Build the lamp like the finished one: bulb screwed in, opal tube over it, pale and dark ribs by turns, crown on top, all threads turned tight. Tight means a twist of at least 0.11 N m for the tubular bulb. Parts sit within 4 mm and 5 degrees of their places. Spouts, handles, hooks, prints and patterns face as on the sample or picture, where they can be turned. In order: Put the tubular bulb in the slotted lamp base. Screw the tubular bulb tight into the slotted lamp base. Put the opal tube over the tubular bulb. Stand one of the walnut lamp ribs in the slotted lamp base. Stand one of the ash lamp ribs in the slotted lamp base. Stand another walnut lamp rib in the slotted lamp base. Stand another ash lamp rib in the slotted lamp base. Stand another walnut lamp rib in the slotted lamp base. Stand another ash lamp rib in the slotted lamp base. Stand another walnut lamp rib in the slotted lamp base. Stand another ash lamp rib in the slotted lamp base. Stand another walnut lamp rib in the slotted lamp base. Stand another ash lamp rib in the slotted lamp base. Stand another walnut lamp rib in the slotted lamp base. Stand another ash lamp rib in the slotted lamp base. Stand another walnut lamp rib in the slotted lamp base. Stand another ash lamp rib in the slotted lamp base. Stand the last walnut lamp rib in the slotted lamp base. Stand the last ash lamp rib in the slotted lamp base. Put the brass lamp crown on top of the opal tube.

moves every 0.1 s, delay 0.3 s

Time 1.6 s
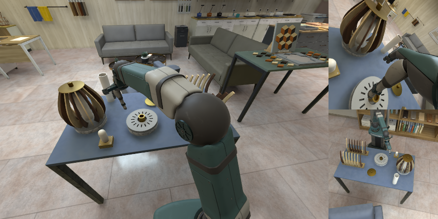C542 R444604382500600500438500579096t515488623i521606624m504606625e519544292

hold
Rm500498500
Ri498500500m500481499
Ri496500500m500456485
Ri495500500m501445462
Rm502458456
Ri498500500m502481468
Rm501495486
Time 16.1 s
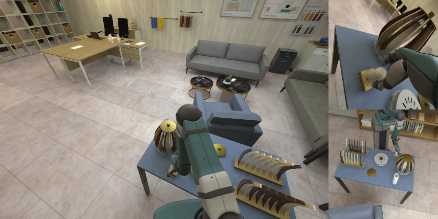C542 R519730354500600500479500598038t515510624i515583625m506544575e526589339

R500500500
hold
Rt500505500i500495500
R499500500
R499501501i500495500
Rt500504500i500495500
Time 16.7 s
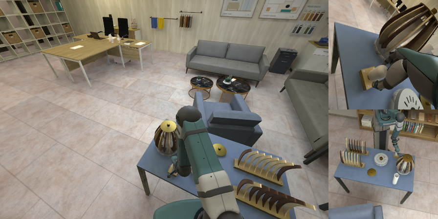C542 R520732354500600500479500598038t515510624i515583625m506544575e526592341

Ri500495500
Rt500504500i500495500
Rt500504500i500495500
Rt500504500i500495500
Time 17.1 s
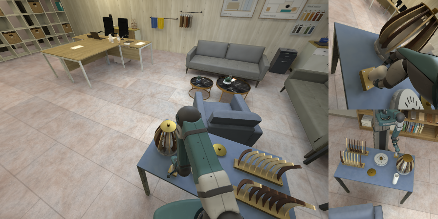C542 R519732354500600500479500598029t515516624i515577626m506544575e526593341

R500499500t500504500i500495500
R500496500t500504500i500494500
R500491500t500501500i500498500m500500499
R501481500t500506499i500494498m500500498
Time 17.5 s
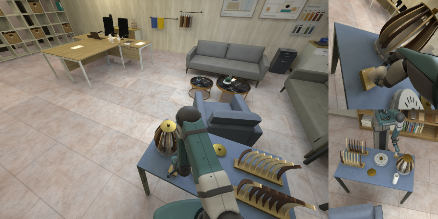C542 R519732354500600500479500598022t515520624i515571626m506544575e526593341

R503472500500501500500t500511498i501490497m500500497
R510464500500503500500t500512497i501488497m500500497
R518461500499505500500t501513497m500500497
R529464502499509500500i501488497m500500497
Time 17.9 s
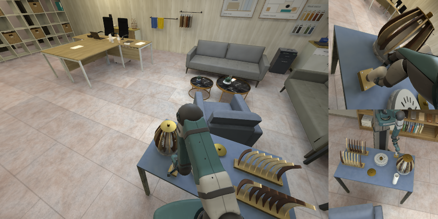C542 R520727354500600500479500598021t515521625i515569625m506544573e527588339

R538470503500512500500t501512498m500500497
R549481504500515500500m500500497
R558490504500517500500
R565496505500519499500m500500497
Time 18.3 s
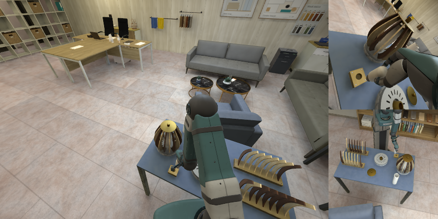C542 R529711355500600500489500599019t515522624i515569625m506544570e534572332

R569498506500519499500
R565500505500518499500m500500497
R557500503500515499500
R547501503500512499500
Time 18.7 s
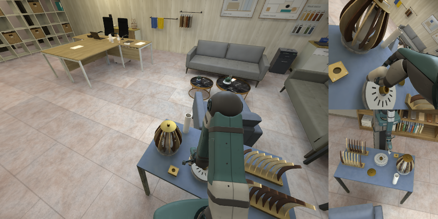C542 R552707357499600500514500599020t515522624i515569625m506544566e550566328

R537503502500509499500m500501498
R526507501500506500500
R516511500500504500500
R509511500
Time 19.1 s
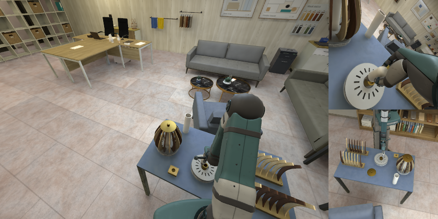C542 R573707358500600500534500594020t515522624i515569625m506544564e564567325

R504509500
R501505500
hold
hold
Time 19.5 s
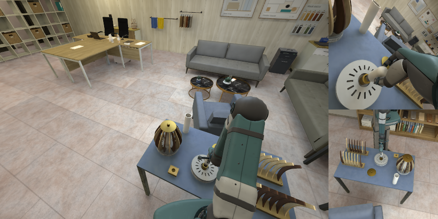C542 R579711359500600500538500592020t515522624i515569625m506545562e569570326

hold
R500501500
R500502500
R500503501
R500504501
R500504500
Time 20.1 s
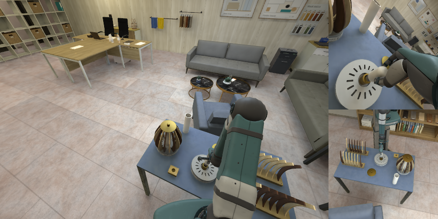C542 R579713359500600500538500592020t515522624i515569625m506545562e570572327

R500503500
R500503500
R500503500
R500504500
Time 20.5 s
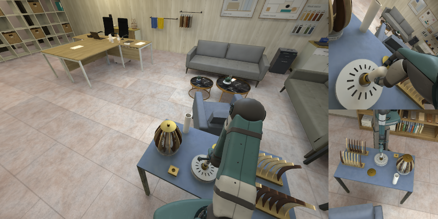C542 R579714359500600500538500592020t515522624i515569625m506545562e570573328

R500504500
R500505500
R500505500
R500504500
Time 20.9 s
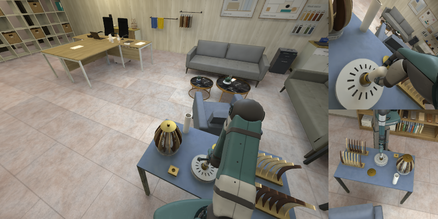C542 R579716359500600500538500592020t515522624i515569625m506545562e571575329

R500504500
R500505500
R500505500t500512497
R500500500 B500500500
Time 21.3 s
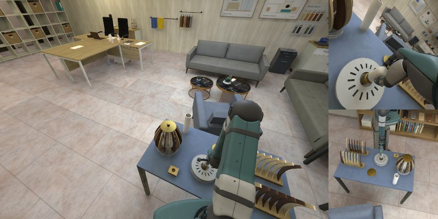C542 R579718359500600500538500592020t515522624i515569625m506545562e571577330

hold
R500499499
hold
hold
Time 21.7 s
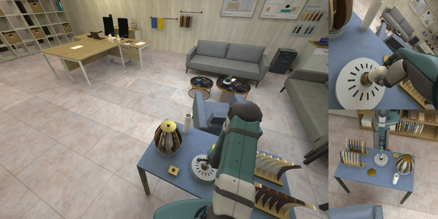C542 R579719359500600500538500592020t515523624i514570625m506545562e571578330

hold
Rt501514497
R500499498t501505499i501495499m500500501
Rt500495500i500505500m500500502
Rt497495500i502504500m500500503
Rt490497500i509501500m500500503
R500500500t484503500i516496500
Rt482508500i518491500m500500502
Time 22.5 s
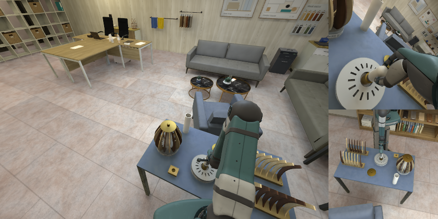C542 R579719359500600500538500592021t515522624i515572625m506545563e571578330

Rt488510500i511491500
Rt498511500i502490499m500500502
Rt507513500i495488498
Rt510513499i492487496
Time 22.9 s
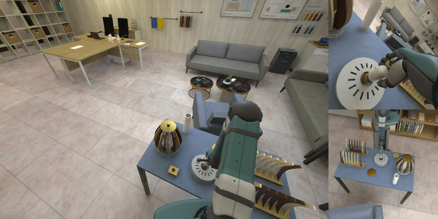C542 R579718359500600500538500592021t500522624i530570626m506545566e571578330

Rt511508500i493490497
Rt511507500i493490497
Rt512506499i492491497
Rt512507498i491491496
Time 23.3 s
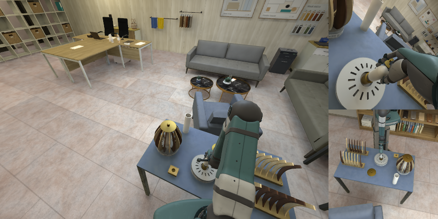C542 R579718359500600500538500592008t497531624i533563625m506545568e571578330

Rt514508498i491491496m500499501
Rt514509497i491490496
Rt513511497i492489496m500500501
Rt512512497i493487497
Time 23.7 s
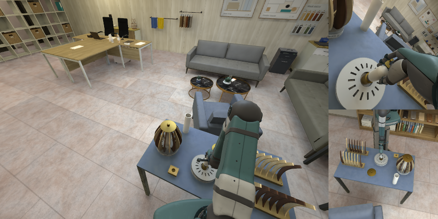C542 R579718359500600500538500592013t501527624i528566626m506545568e571578330

hold
Rt503498500i497500500
Rt501495499i499503499
Rt499495499i500503499
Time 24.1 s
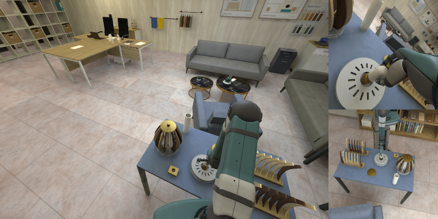C542 R579719359500600500538500592019t512524624i518570625m506544569e571578330

Rt494497500i506501500
Rt486502500i513497500
Rt482507500i518493500
Rt484509500i515491500
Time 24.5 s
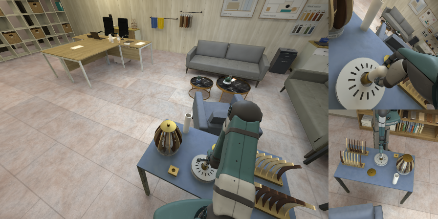C542 R579719359500600500538500592024t515520624i515574625m506544569e571578330

Rt493510500i506491499
Rt504512499i497488498
Rt510514499i492487497
Rt512508500
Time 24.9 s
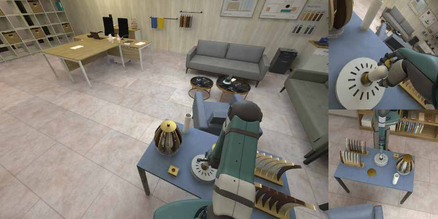C542 R579718359500600500538500592018t497524624i533568625m506544569e571578330

Ri493491497
Rt512507500i493491497
Rt512507499i492491497
Rt513508498i491491497
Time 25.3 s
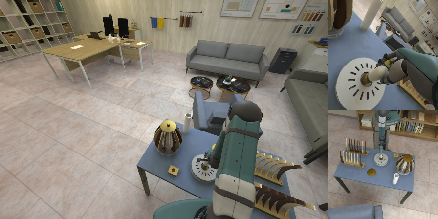C542 R579718359500600500538500592007t497531624i532562625m506544569e571578330

Rt514509497i491491496
Rt514510497i491490496
Rt513511496i493488496
Ri495487497
